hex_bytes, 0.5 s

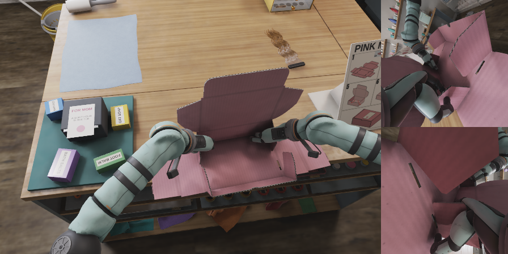R 248 742 437, -6 85 52, -99 3 -15, 31, tips 13 9 91, 13 69 91, 5 37 63. L 39 699 368, -6 93 35, -98 1 -19, 0, tips 14 -28 90, 17 -39 90, 5 -38 53. Base. Camera 1606, 1 84 54, 100 -1 0

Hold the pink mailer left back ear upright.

80F809845800800800A1B7FF80C8007FF80380E8008008008038047FE800800800FFF800800800800800800800800800800800800
